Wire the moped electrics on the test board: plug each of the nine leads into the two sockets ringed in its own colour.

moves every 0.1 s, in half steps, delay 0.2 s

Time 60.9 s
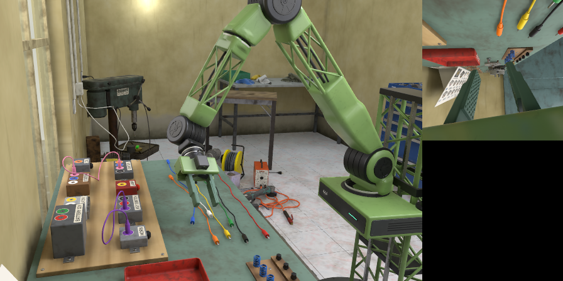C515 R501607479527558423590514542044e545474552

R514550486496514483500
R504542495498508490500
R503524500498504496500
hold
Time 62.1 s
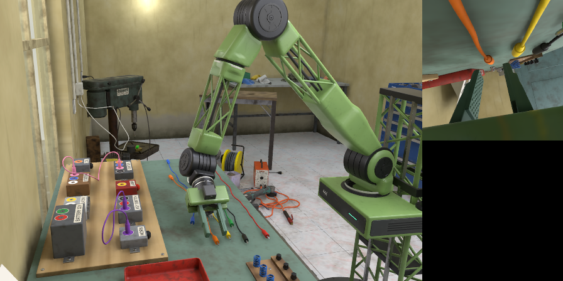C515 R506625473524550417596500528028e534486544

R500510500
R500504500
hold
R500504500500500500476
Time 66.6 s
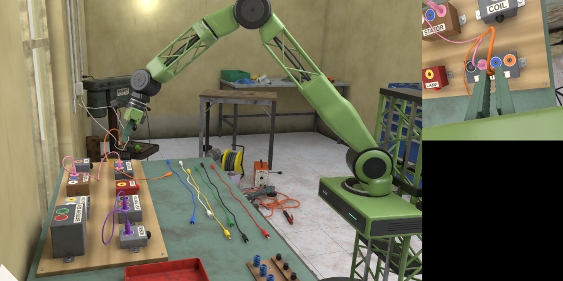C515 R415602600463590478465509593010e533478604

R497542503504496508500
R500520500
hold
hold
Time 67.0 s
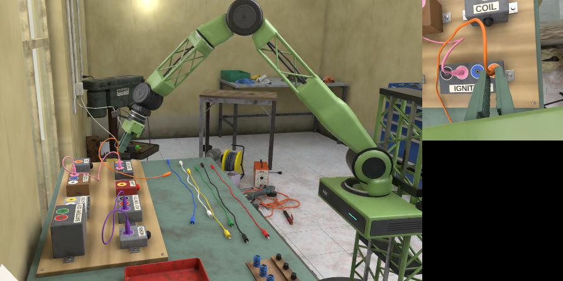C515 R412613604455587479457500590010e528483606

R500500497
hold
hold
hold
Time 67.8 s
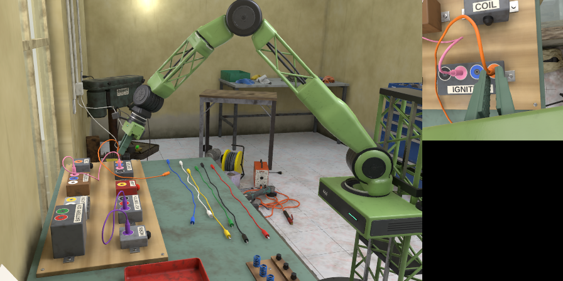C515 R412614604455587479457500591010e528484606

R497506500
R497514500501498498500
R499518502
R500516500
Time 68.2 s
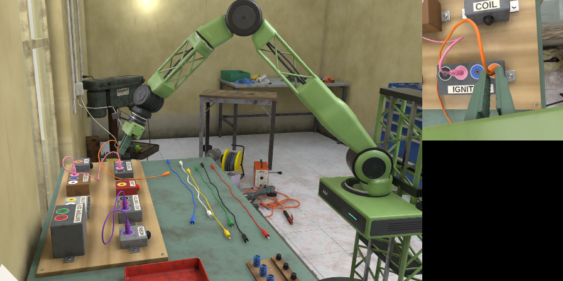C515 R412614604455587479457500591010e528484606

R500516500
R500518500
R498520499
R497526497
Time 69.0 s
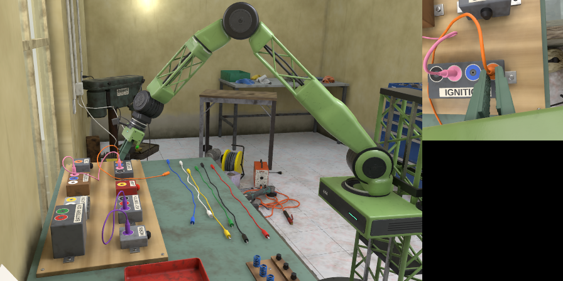C515 R411620604455587479457500590010e524487607

R498512499
R500500500
R500496500
hold
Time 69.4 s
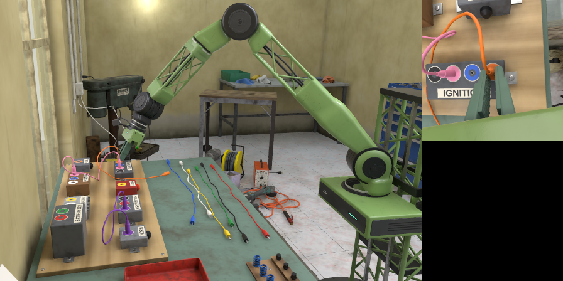C515 R411620604454586478457500590010e524487607

hold
R500496500500500500511
hold
hold
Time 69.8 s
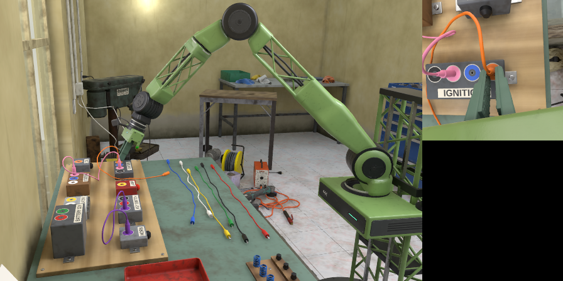C515 R411620604456587479457500590010e524487607

hold
R502498501
R504494501
R507486504
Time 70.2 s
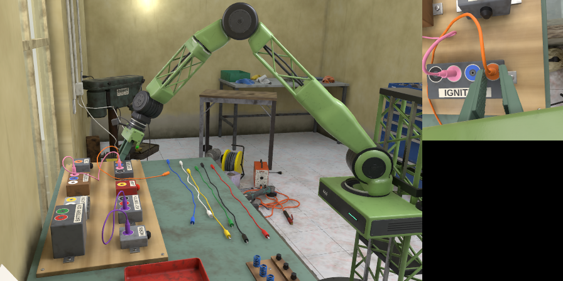C515 R411620604455587479457500590021e525487606

R512480505501500498500
R515472507505498494500
R519466508510496488500
R524464509514494483500
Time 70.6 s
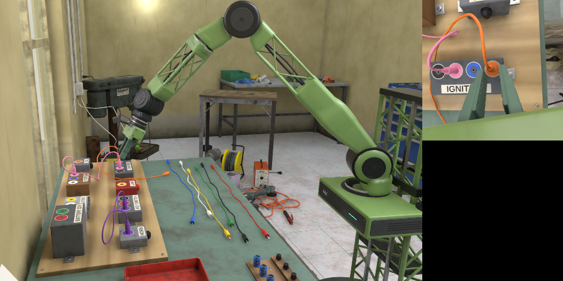C515 R413617605456587479457500590021e527485607

R530466507518492479500
R536470507521490475500
R543476505523490472500
R550482500524488471500
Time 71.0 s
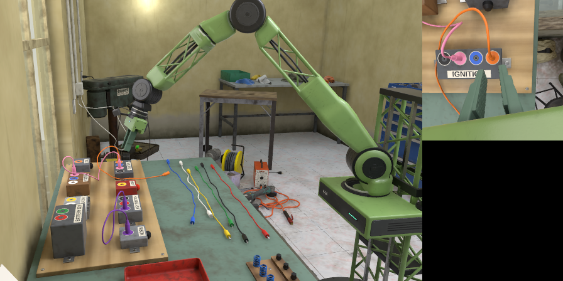C515 R418609606467593486452496588021e531480604

R549488494524488471500
R552494494523490472500
R553498490523490472500
R553502487524488471500
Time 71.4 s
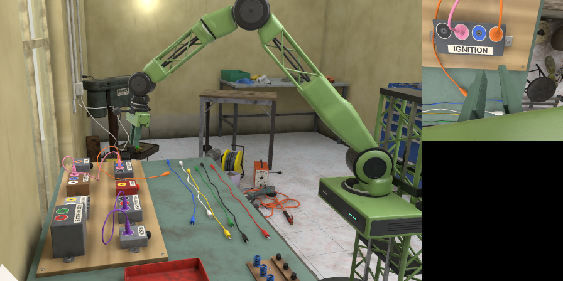C515 R428605607487599501444492582021e533478599

R552506488524488471500
R552508488524490471523
R550510487524490471500
R548512486523488470500
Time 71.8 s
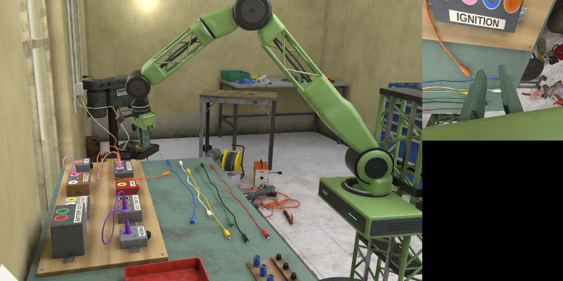C515 R439605605506598518436490576021e532479592

R548516486523488470500
R548518486523490472500
R544522485523490472500
R542526488524490471500
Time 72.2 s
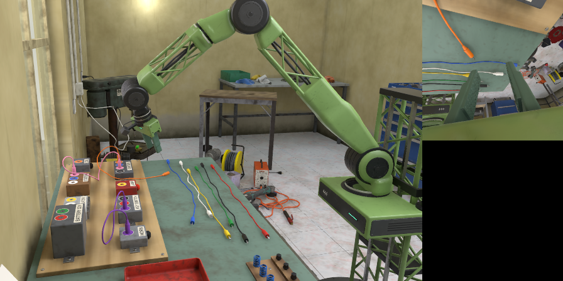C515 R450607602524590536428491569044e528482584

R535532490524488471500
R528532492522490474500
R517534496518492476500
R506532500515492479500
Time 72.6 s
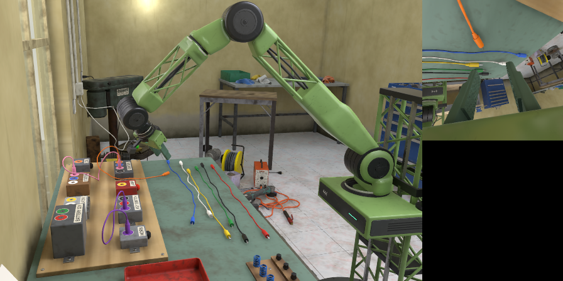C515 R458613600537576554421495561044e522489576

R502526501510496488500
R503516500505498494500
hold
hold
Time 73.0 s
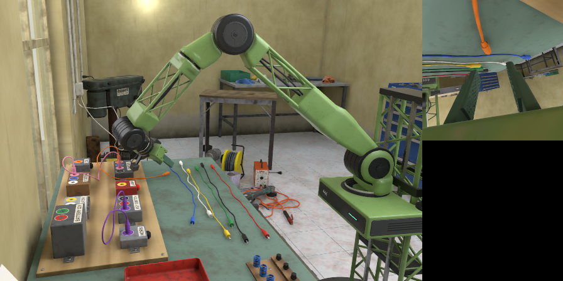C515 R461619599544564563418500557044e515498571

hold
hold
R500520500500502503480
R500538500500504503500
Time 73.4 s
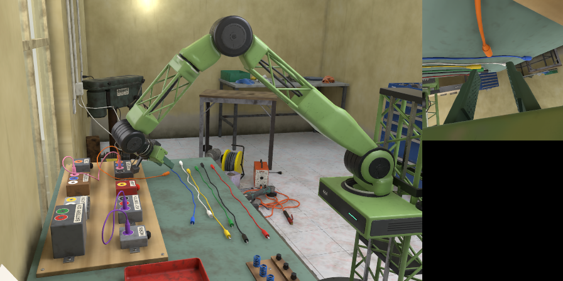C515 R461620599544563564417501556044e514499571

R500542500
R500532500
R501518498
R500510500
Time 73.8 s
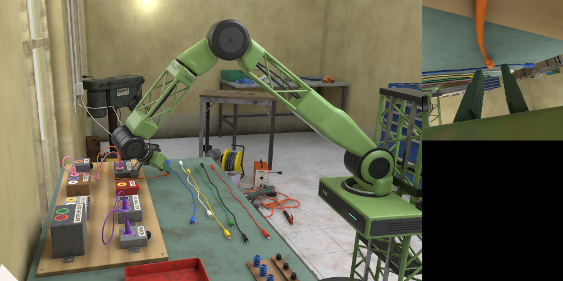C515 R461626599545563563418500558024e512502571

hold
R500504500500500500476
hold
hold
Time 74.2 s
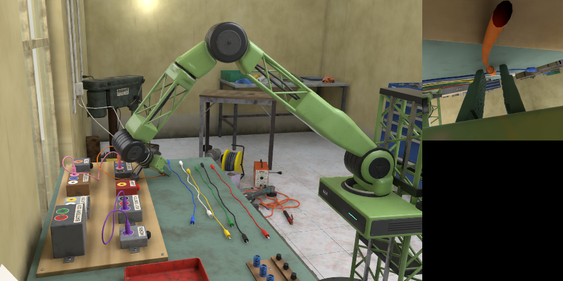C515 R461628599545563563418500558024e510504571

hold
hold
hold
R500500500
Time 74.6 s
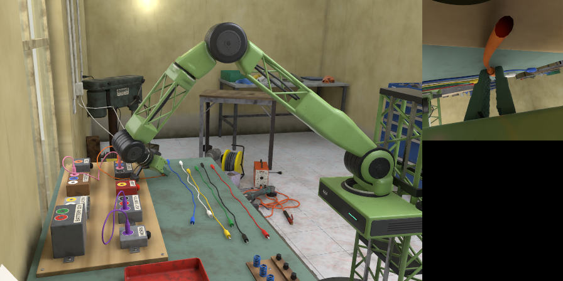C515 R461629599545563564418500558011e510504570

R500488500497500503500
R497472500496500505500
R490454499489502509500
R476448498482502516500
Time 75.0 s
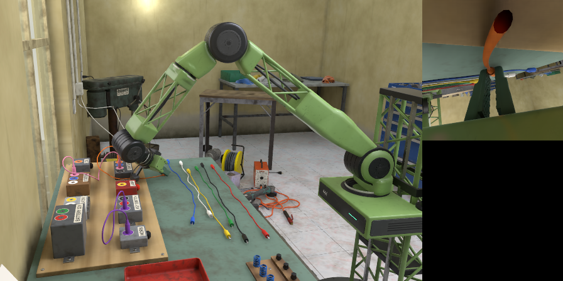C515 R461628599544564563418499558010e511503571

R457444498475502521500
R441448495471504522500
R431456495469504524500
R426460495470502527500
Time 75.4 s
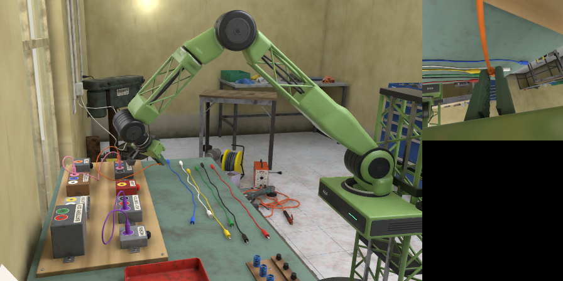C515 R456617599538575554419498559010e518494575

R421464494470502527500
R420468493470502527500
R417474493470504527500
R416476495470504527500
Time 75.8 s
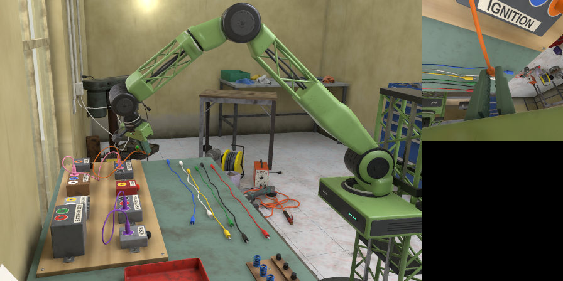C515 R440608597524591535421497561010e522488582

R414478493470502527500
R414478493467502527500
R414480491467502527500
R413484492470504527500
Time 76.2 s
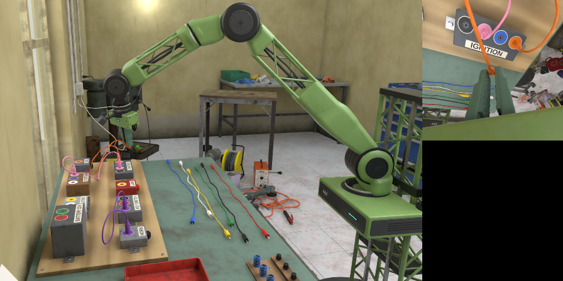C515 R422602596506599513423496564010e522488589

R413486492470504527500
R411490494470502527500
R411494494470502527500
R411500491468504526500
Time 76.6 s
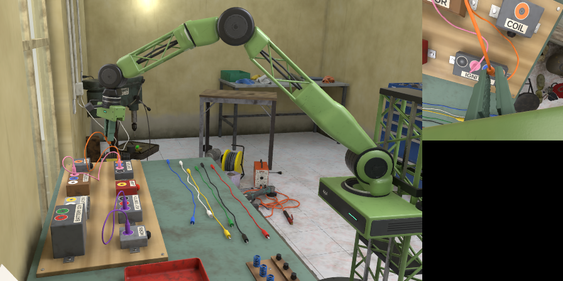C515 R404598594487599491426497567010e519492596

R411508494467504527500
R417522493470502527500
R441540492472502524500
R468550494478502520500
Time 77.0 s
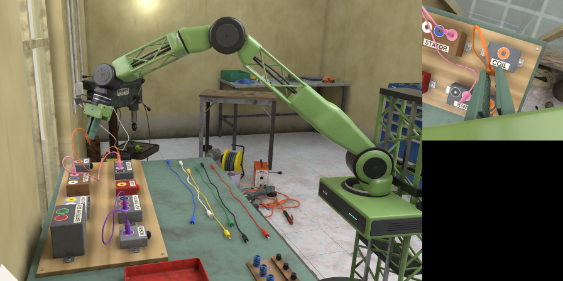C515 R385597593469590470427498569010e512500602

R488548498484502513500
R497538497491502508500
R501520498
hold
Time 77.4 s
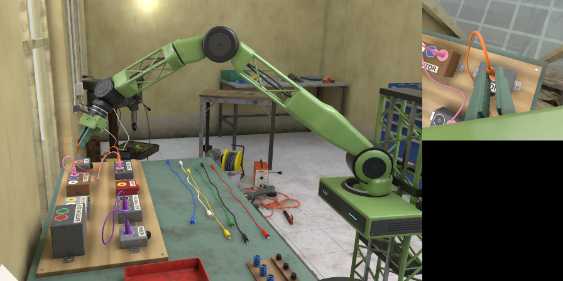C515 R376606592457579456428499570010e508507607

hold
R500502500
hold
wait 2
R500508500498500499500
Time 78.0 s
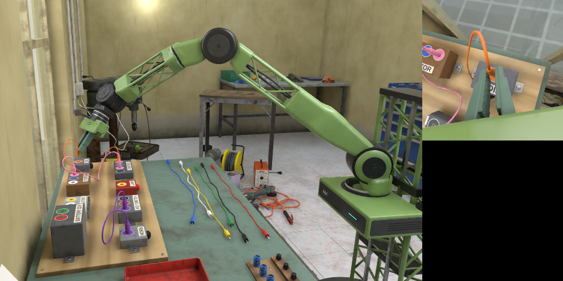C515 R376609591455577455429499570010e507507607

R500514500
R500518500
R502516501
R500518500
R500520500
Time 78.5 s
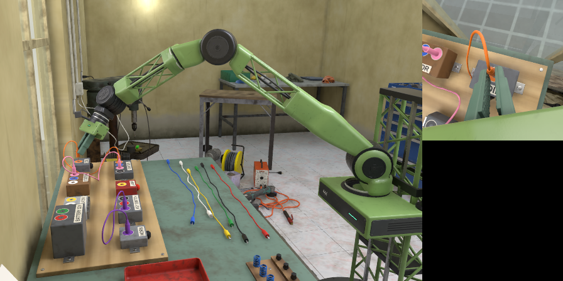C515 R376611591456577455429500570010e506509608

R498520499
R497524497
R495526496
R495528496
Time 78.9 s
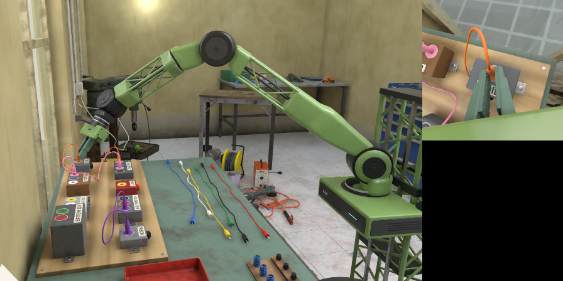C515 R376614591455577455429500570010e505510608

R497526497
R497524497
R498512499
R500500500
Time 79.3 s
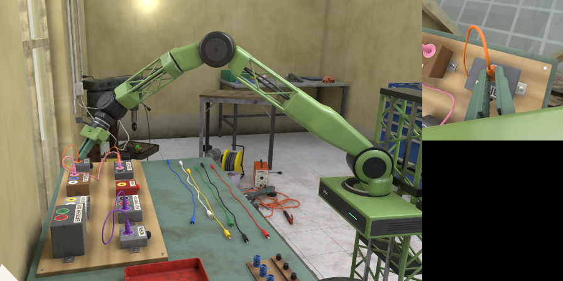C515 R376616591454576454429500570010e505511608

R500496500
hold
hold
R500496500500500500511
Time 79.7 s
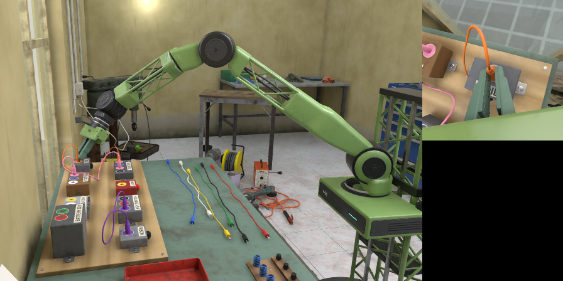C515 R376616591456577455429500570010e505511608

hold
hold
hold
R503498503
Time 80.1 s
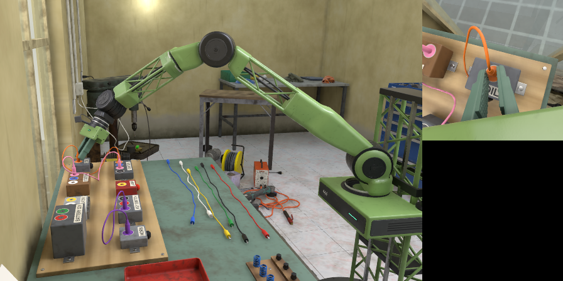C515 R376615591456578455429500570021e505510608

R506492505
R511484509
R514478514501498498500
R520470520507496498500
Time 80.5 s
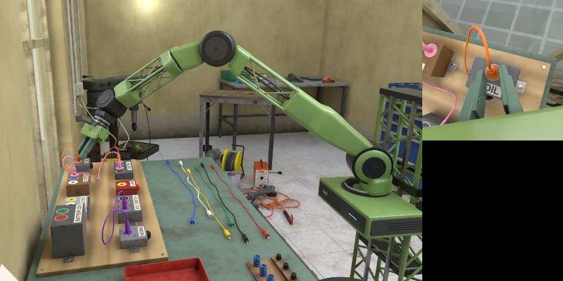C515 R377614592456578455429500570021e506509608

R523462525514494496500
R534460528522490495500
R544470532530488492500
R553476534533486489500
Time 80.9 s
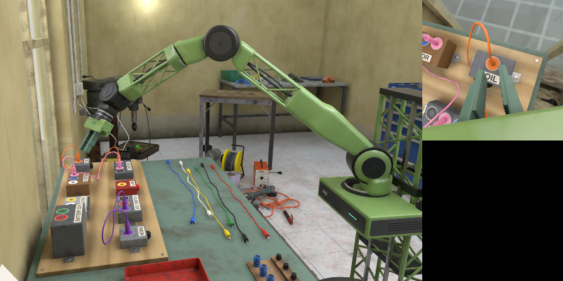C515 R381608596458580458427498568021e510504609

R555482533535486490500
R559488536535486490500
R561490533535484490500
R561494533535484490500
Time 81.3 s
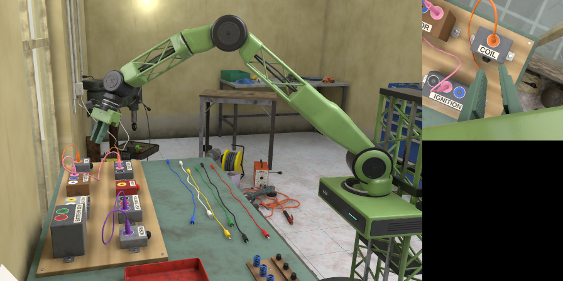C515 R391602603467591474420488559021e517496607

R560496532535486490500
R560496532536486488500
R561498530536486488500
R561500530535486490500
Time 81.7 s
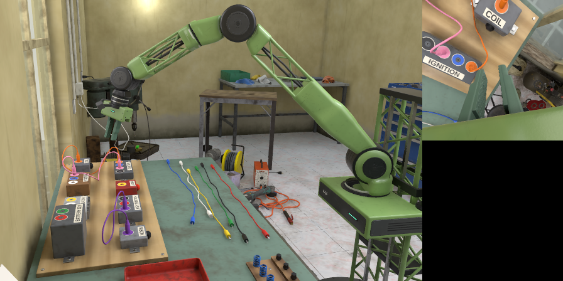C515 R404601610475597494413480545021e523488604

R562500531535486490500
R560502532536486488500
R559502529537484490500
R559506529536484491500
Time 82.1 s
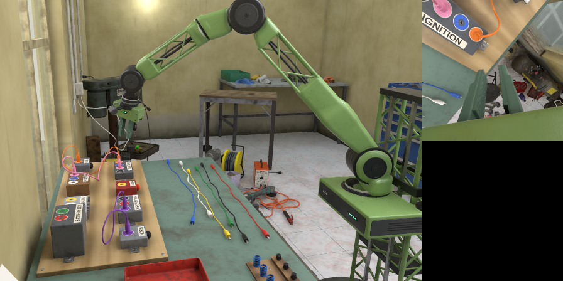C515 R417600617481597517408477530021e530481599

R561506530535486490500
R561508530535486490523
R559512526535486490500
R559514526535486490500
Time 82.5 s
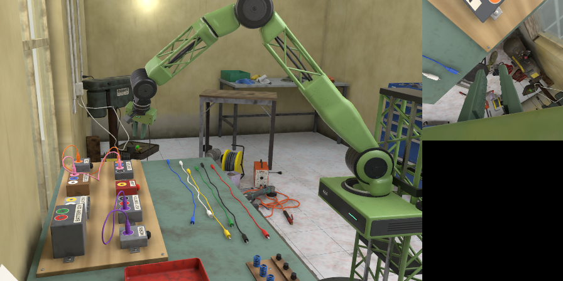C515 R430601624484591539404477513021e535477595

R558516528536486488500
R556520526536486488500
R553524524535486490500
R549530523535486490500
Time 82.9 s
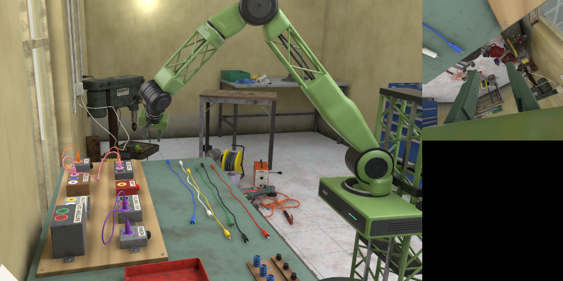C515 R443604630485579559401483497044e537474592

R543538520535486490500
R532544514533486491500
R519546508528488492500
R507538504521492494500
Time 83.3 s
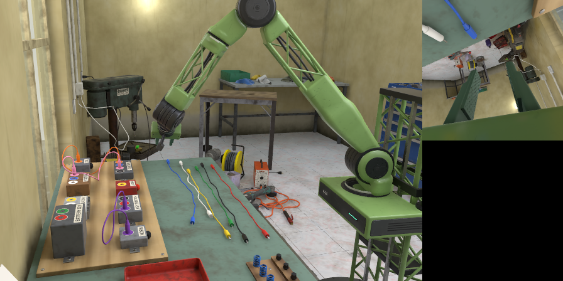C515 R453610635482563576402493483044e534477588

R502530501513496497500
R502520501507498498500
hold
hold
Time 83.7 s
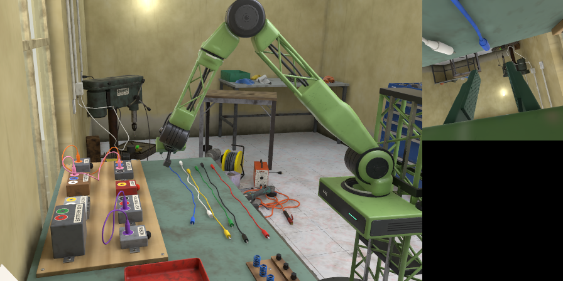C515 R455618636479551584403500476044e526485586

hold
hold
R500520500499502502480
R500538500
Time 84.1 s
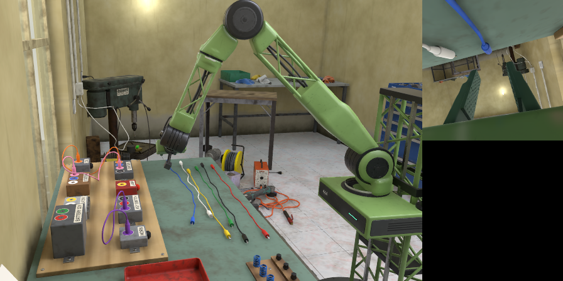C515 R456619636479550584403501476044e524486585

R498542499
R500532500
R500520500
R500510500
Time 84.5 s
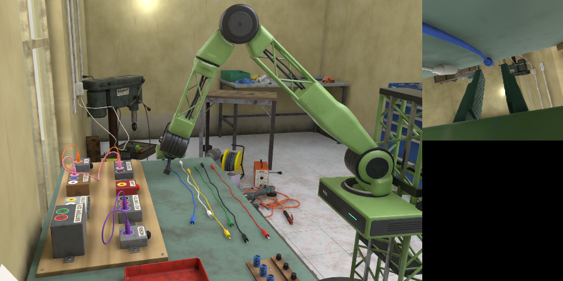C515 R456625636480550584403500477024e521490585

hold
hold
R500502500500500500476
hold
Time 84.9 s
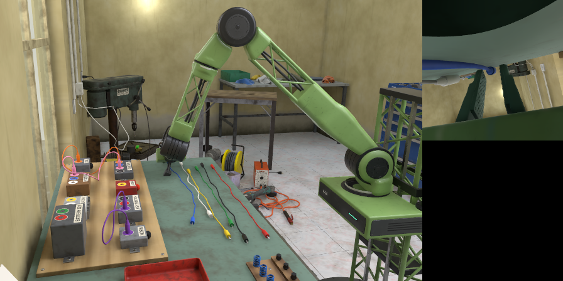C515 R456628636480550584403500477024e519492585

hold
hold
hold
hold
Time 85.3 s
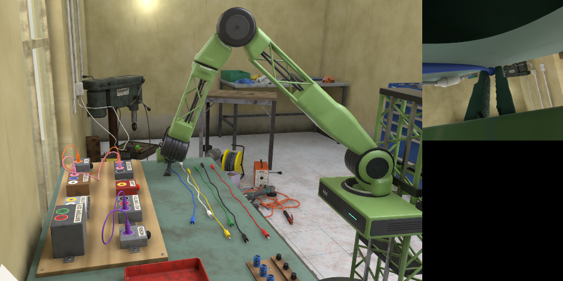C515 R456628636480550584403500477011e519492585

R500496500497500500500
R500490500496502502500
R500480500492506504500
R498470499486510507500
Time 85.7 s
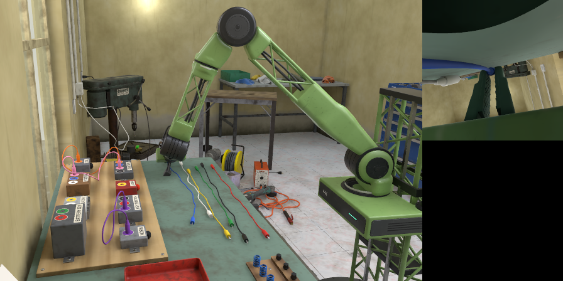C515 R456627636480551584403499477010e519491585

R495464493478514510500
R487466487474518512500
R480468480471520512500
R475470477470520514500
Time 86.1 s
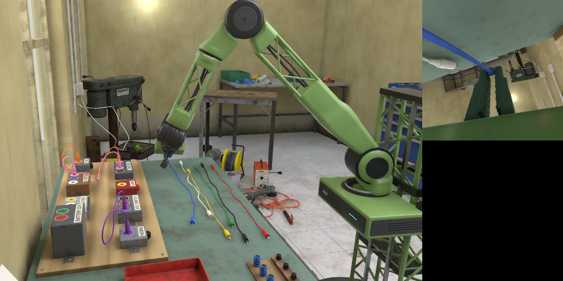C515 R455621635483560578401491486010e525486587

R472474474470520514500
R470478470470520514500
R470480470470520514500
R469480471470520514500
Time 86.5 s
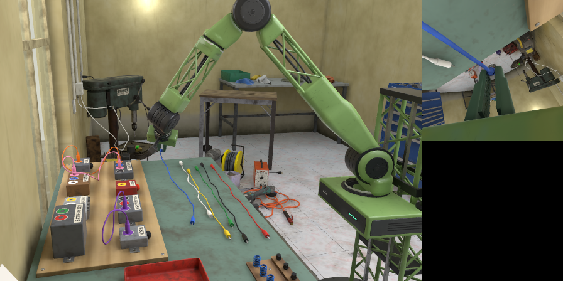C515 R449615630488574566402480504010e531480589

R468482470470520514500
R466486469470520514500
R467486467470520514500
R466486469470520514500
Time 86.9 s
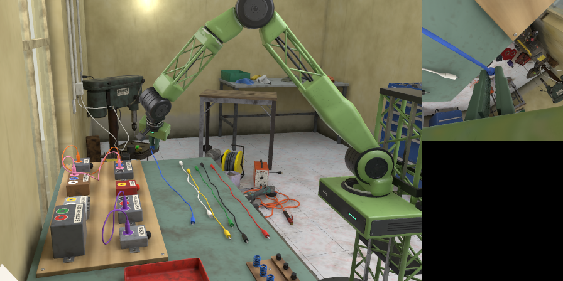C515 R443611623489586550407473524010e534477591

R467486467470520514500
R466488466470520514500
R464488468470520514500
R464490468469520516500
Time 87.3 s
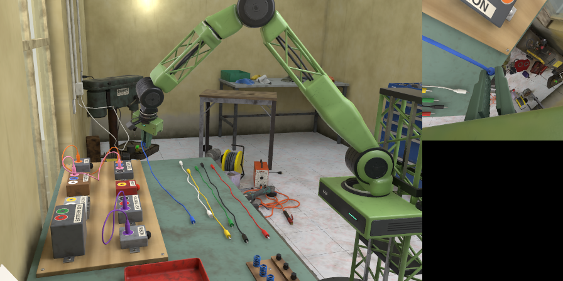C515 R436608616486594532415472544010e535476593

R464490468470520517500
R464492465472520515500
R463492464470520514500
R463494466470520514500
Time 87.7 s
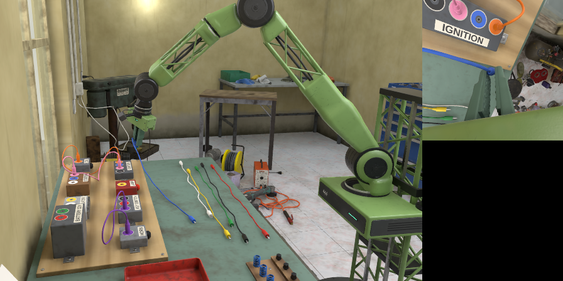C515 R428606609479597514426475563010e535476596

R463496466470520514500
R463500466470520514500
R464506468470520514500
R469516471469520516500
